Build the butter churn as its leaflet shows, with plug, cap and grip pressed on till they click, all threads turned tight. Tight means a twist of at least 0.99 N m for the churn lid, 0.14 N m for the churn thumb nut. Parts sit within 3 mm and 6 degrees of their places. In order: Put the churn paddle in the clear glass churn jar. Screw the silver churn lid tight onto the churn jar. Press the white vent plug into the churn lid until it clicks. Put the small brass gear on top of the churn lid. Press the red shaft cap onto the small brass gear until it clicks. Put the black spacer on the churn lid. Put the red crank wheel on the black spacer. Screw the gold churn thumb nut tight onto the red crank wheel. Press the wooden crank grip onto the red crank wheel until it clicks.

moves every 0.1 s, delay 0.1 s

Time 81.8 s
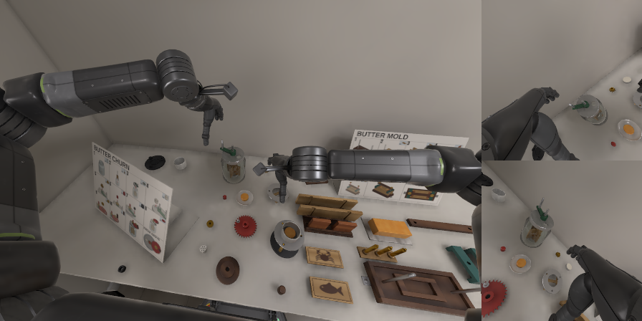C546 R526612335500600499490501599096t515468611i521625611m504626613r488626609l471620589e605552293 L474578361500600501481500402096t515522618i521384618m504384620r487384616l472386595e395535306 E507546

B496500545
B495500557
R499499498 B494500562
B494500558
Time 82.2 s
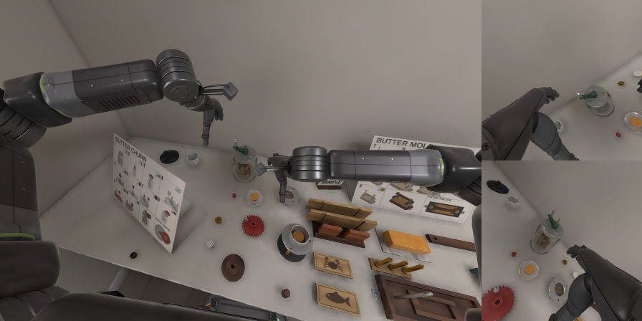C546 R526612335500600499490501599096t515468611i521625611m504626613r488626609l471620589e606552292 L474578361500600501481500402096t515522618i521384618m504384620r487384616l472386595e395535307 E507546

B495499547
B497499532
hold
hold
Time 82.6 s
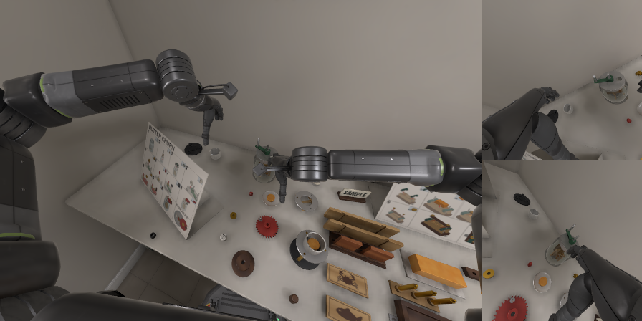C546 R526612336500600499490501599096t515468611i521625611m504626613r488626609l471620589e606552293 L474577361500600501481501402096t515522618i521384618m504384620r487384616l472386595e396535307 E507546

hold
hold
hold
Rl500500501
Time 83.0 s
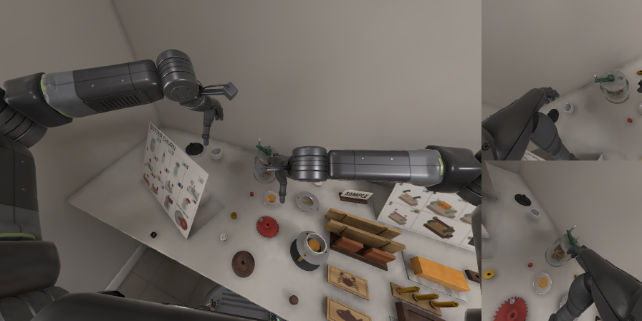C546 R526613335500600499490501599096t515468611i521625611m504626613r488626609l471620589e606552292 L474578361500600500481500402096t515522618i521384618m504384620r487384616l472386595e395535307 E507546

Ri500499501
Rt500505504i501494506m500497503r499489504l500498502
Rt501510508i502488510m501490508r499454506l502477515
Rt500516510i502487510m502484511r501422480l506438510
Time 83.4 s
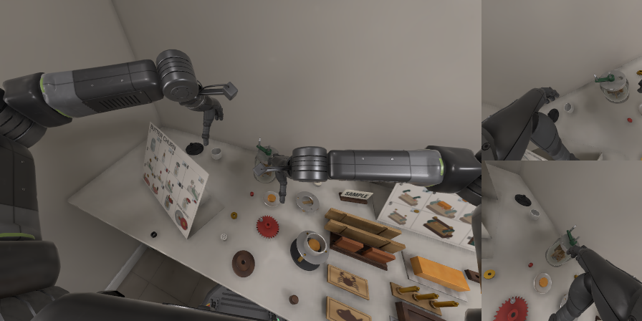C546 R526613335500600499490501599096t515471613i522622615m504624614r487619612l471618591e606552293 L474577361500600501481501402096t515522618i521384618m504384620r487384616l472386595e395535307 E507546

Rt500515508i502485508m502484510r503431456l508424480
Ri501491504m501490505l506446458
Rr501491475l503480462
Rl501498485
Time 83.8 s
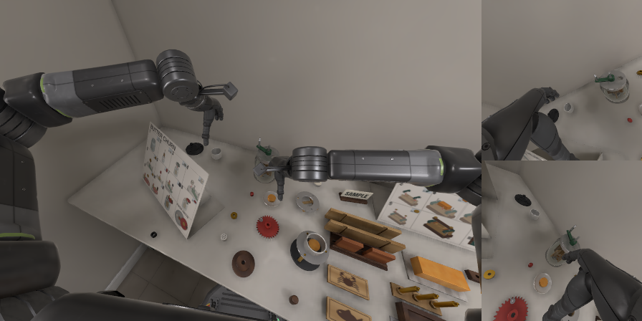C546 R526613335500600499490501599096t515487623i524606624m506607625r490541573l478539570e606552293 L474578361500600501481500402096t515522618i521384618m504384620r487384616l472386595e395535307 E507546

Ri500498500m500499500r500500495l500500494
R495503496500498500500t500506501i500494500m500493500
R486509490500496500500t500511501i500489500m500488500
R475516482500493500500t499511501i500490500m500487500
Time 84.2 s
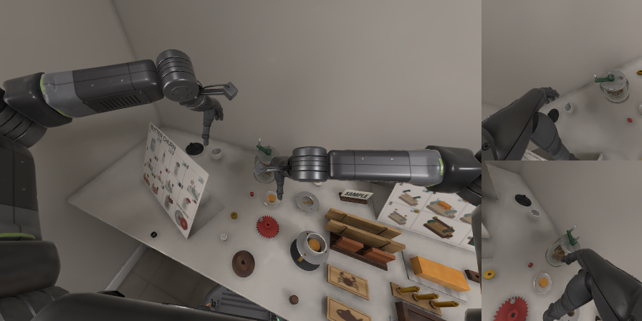C546 R525613335500600499488501599095t516491624i524599626m506603625r490540566l478539560e604553294 L474578361500600501481500402096t515522618i521384618m504384620r487384616l472386595e395535307 E507546

R467522477500491500500t499513500i500489499m500487500
R463526474500490500500t500512500i500488500m500488500 L500499499
R461527473500489500500t500512500i500488500m500488500e470518518
R461526473501489500500t500513500i500488500m500488500
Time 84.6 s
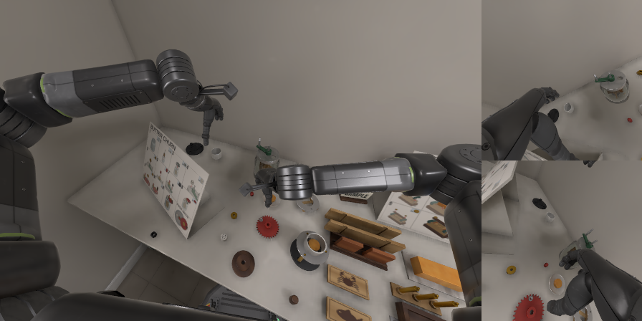C546 R512623326500600499476501597063t515507624i524584625m506586625r490540566l478539560e595560300 L474578361500600501481500402096t515522618i521384618m504384620r487384616l472386595e395535307 E507546

R461526473501489500500t500511500i500495500m500494500
R461526473500489500500t500503500i500495500m500495500
R461526474500489500500t500502500i500498500m500497500
R463526474500489500500t500503500i500498500e465522508
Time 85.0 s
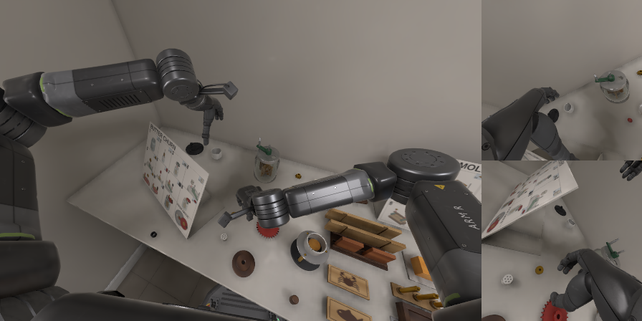C546 R499632317500600500464500593044t515518624i524576625m506577625r490540566l478539560e585567304 L474577361500600501481501402096t515522618i521384618m504384620r487384616l472386595e396534307 E507546

R465524475500489501500t501517497i499492499m500493498r500500497l501501498e466520505
R471520479500491501500t500503500i500498500m500499500r500500499l501500500e472516503
R480514485501494501500t500497500i500501500r500500501
R489507491l500500501
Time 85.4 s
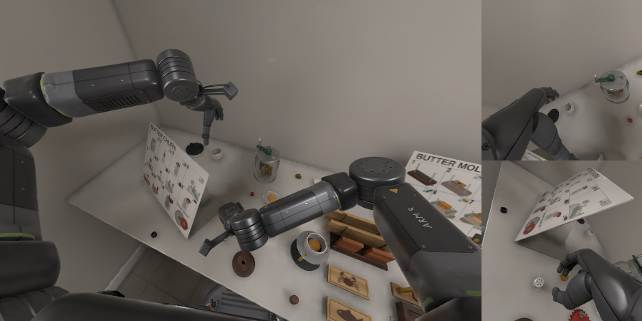C546 R484643306500600500450500586031t515525624i523571625m506572624r490540565l479539559e570577307 L474578361500600501481500402096t515522618i521384618m504384620r487384616l472386595e396535307 E507546

R496502496500499500500r500500501
hold
hold
hold
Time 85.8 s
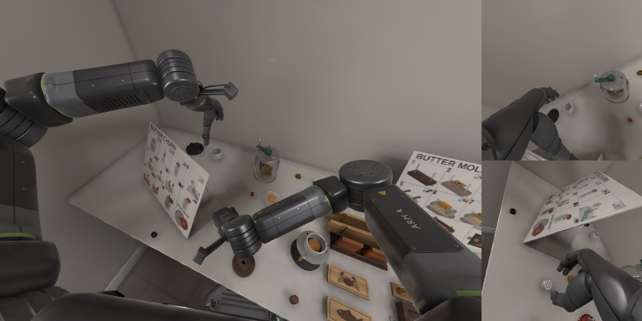C546 R481644305500600500448500586040t515519624i523574625m506574625r490540566l479539560e568578307 L474578361500600501481500402096t515522618i521384618m504384620r487384616l472386595e396535307 E507546

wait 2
R502499499
hold
R502499499
hold
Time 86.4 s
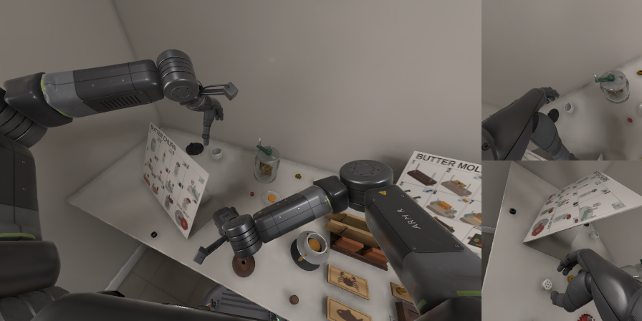C546 R482644305500600500448500586040t515519624i523574625m506574625r490540566l479539560e569577307 L474578361500600501481500402096t515522618i521384618m504384620r487384616l472386595e396535307 E507546

hold
R501501499
R500510498
R499520498
R498525498
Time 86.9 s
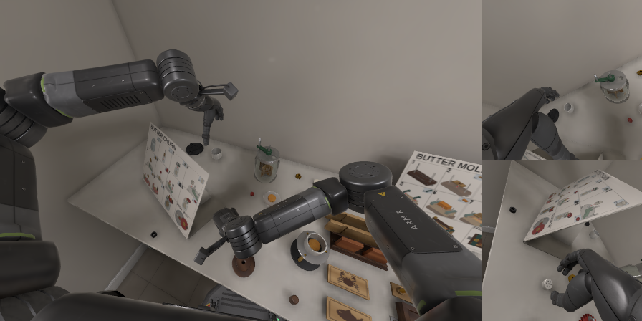C546 R482648305500600500448500585040t515519624i523574625m506574625r490540566l479539560e568580306 L474578361500600501481501402096t515522618i521384618m504384620r487384616l472386595e396535307 E507546

R499525499501500501500e497515495
R500521499e498511496
R500516498
R501509499
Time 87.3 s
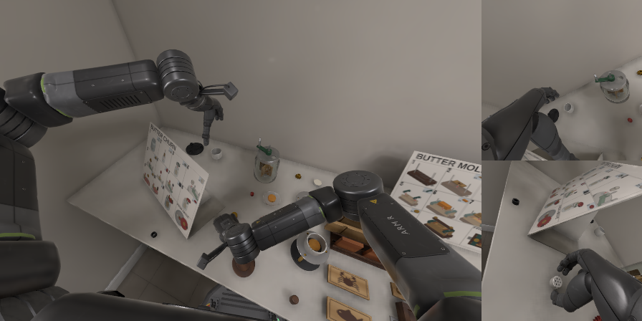C546 R481656305500600500448500586040t515519624i523574625m506574625r490540566l479539560e568584304 L474578361500600501481501402096t515522618i521384618m504384620r487384616l472386595e396535307 E507546

hold
hold
hold
R500499496
R499499494499500500500
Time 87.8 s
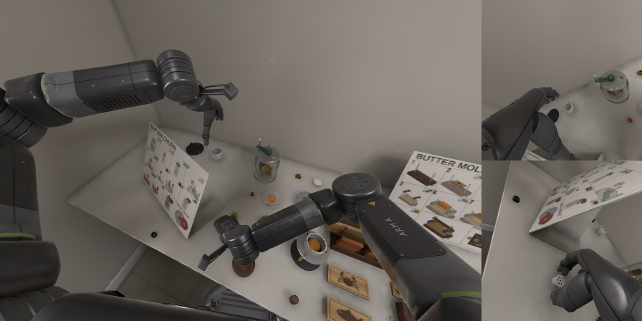C546 R481658305500600501448499586040t515519624i523574625m506574625r490540566l479539560e567586304 L474578361500600501481500402096t515522618i521384618m504384620r487384616l472386595e396535307 E507546

R499499494
hold
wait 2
Rt500505500i500496500m500495500
hold
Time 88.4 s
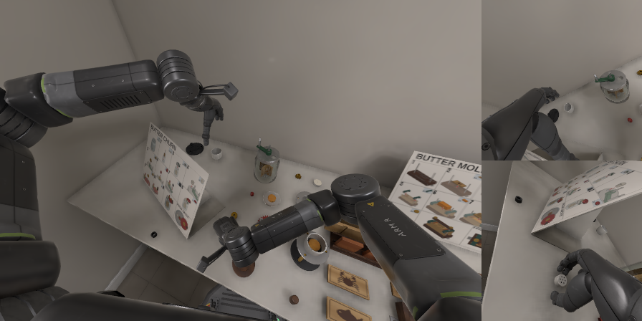C546 R481658303500600499448500585040t515519624i523574625m506574625r490540566l479539560e567587304 L474578361500600501481500402096t515522618i521384618m504384620r487384616l472386595e396535307 E507546

Ri500496500
Rt500504500i500496500m500495500
Ri500496500
Rt500503500i500496500m500495500
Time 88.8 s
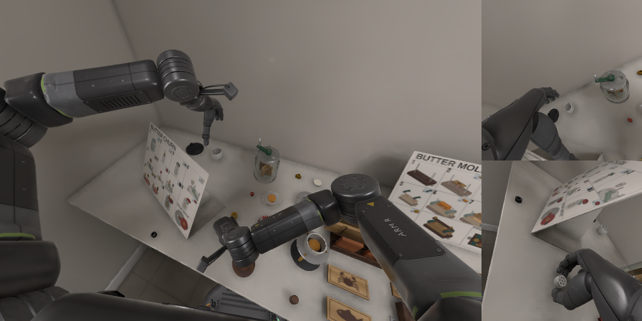C546 R481658303500600499448500585028t515525624i523568625m506567625r490540566l479539560e567587304 L474578361500600501481501402096t515522618i521384618m504384620r487384616l472386595e396535307 E507546

Rt500503500i500496500m500495500
Rt500503500i500496500m500495500
Rt500499500i500496500m501500500
Ri500496500m500501500
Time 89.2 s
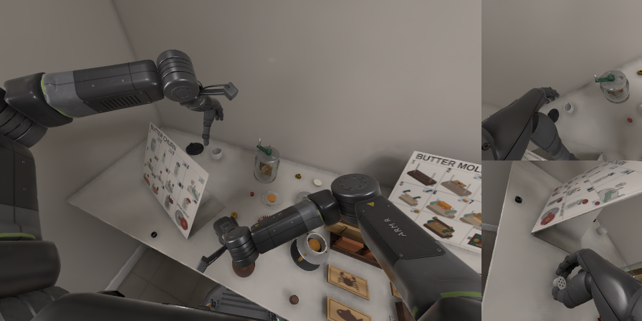C546 R481658303500600500448500585021t515527624i523563625m506563626r490540566l479539560e567587304 L474578361500600501481501402096t515522618i521384618m504384620r487384616l472386595e396535307 E507546

Ri500496500
Ri500495500
Ri500495500
Ri500495500
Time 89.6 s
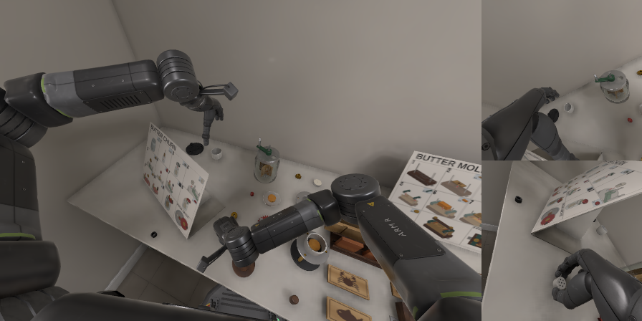C546 R481658303500600500448500585021t515526624i524558625m506564626r490540566l479539560e567587304 L474578361500600501481501402096t515522618i521384618m504384620r487384616l472386595e396535307 E507546

Rt500501500i500498500m500499500
Rt501508499i499498499m500496499r500500499l500500499
Rt501512498i499496498m500494498r500500497l501500497
hold
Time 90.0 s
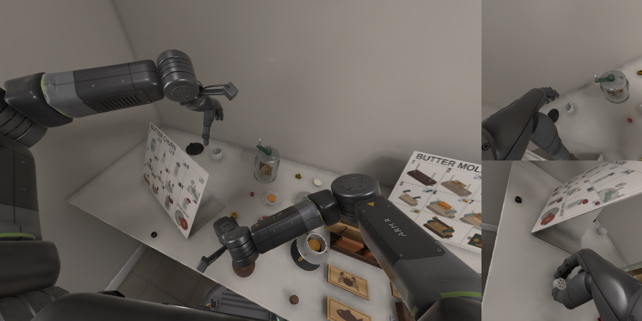C546 R481658303500600499448500585018t515527624i523556626m506563625r490540566l478539559e567587304 L474578361500600501481501402096t515522618i521384618m504384620r487384616l472386595e396535307 E507546

Rt501511497i499494498m500495498r500500497
Rt501513496i499493497m500494497r500500497l501500497
Rt501514496m500493497
Rt501516496i498491497m499491497r500500497
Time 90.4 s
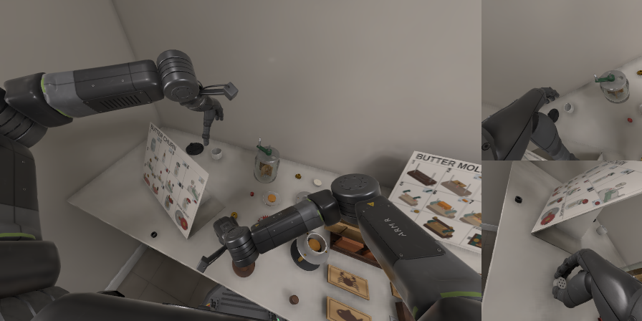C546 R481658303500600499448500585016t515528624i524556625m506562625r490540562l479539556e567587304 L474578361500600501481500402096t515522618i521384618m504384620r487384616l472386595e396535307 E507546

Rr500500497l500500498
R501497499i498492498l500500498
R501487499
R502475502500501500500r500501498l500501498
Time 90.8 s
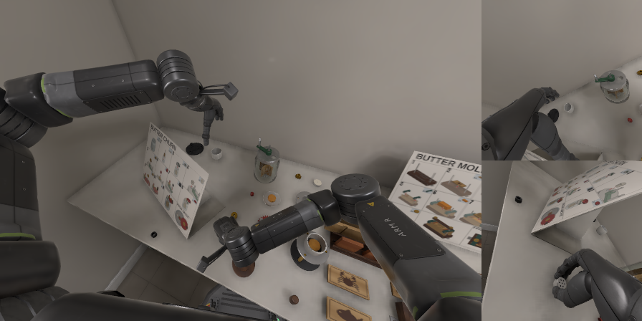C546 R481658303500600499448500585015t515529624i523555625m506562625r490540559l479539553e567586304 L474578361500600501481500402096t515522618i521384618m504384620r487384616l472386595e396535307 E507546

R510470513500507500500e508481506
R520471526500514500500e514481504
R527473535501519500500r500501499l500501499e518481502
R528473538500520500500
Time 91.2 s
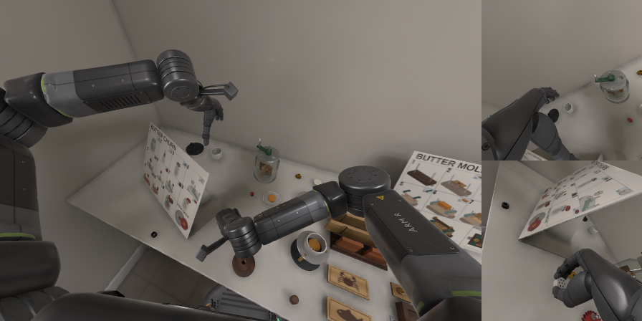C546 R486646311500600500459500591015t515529624i523555626m506562625r490540557l479540551e573579306 L474578361500600501481501402096t515522618i521384618m504384620r487384616l472386595e396535307 E507546

R528473539500520500500
R528474538500520499500r499502499l500501500
R528474538501520499500e512483501
R528474538501520500500e511482501
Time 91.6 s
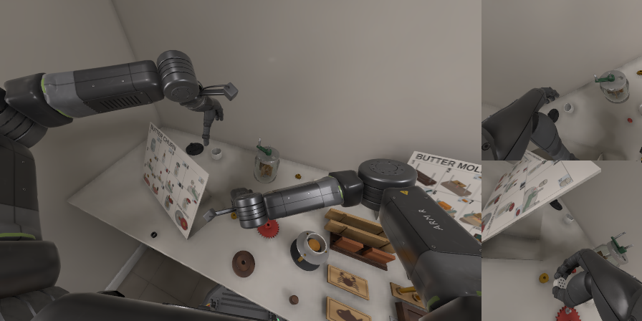C546 R495638324500600500482500598015t515529624i523555626m506562625r490542556l478541551e577574305 L474578361500600500481500402096t515522618i521384618m504384620r487384616l472386595e396535307 E507546

R528473538501521500500
R528473538500521500500
R528473538500520500500
R529474538500520500500e503485501
